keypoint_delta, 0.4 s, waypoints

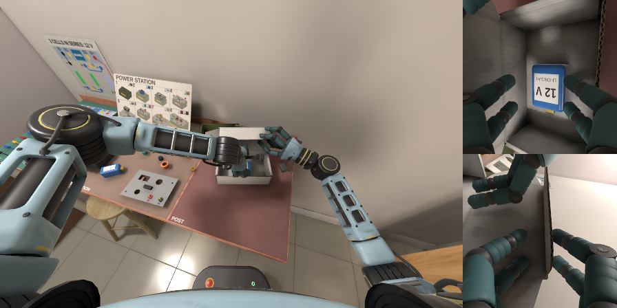R 122 389 417, -81 -9 58, 0 -99 -16, 24, tips 19 -22 131, 19 19 131, -19 21 131, -19 -22 131. L 45 489 374, 26 84 48, -1 50 -87, 54, tips 19 34 131, 19 -36 131, -19 -36 131, -19 37 131. Base. Camera 1369, 0 76 65, 100 0 0

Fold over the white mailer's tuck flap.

R500438513499563471500576514t500499500i500497498m500501500r500497501 L497489496499487521498511478t500489500i500511500m500511500r500485500 B500500500
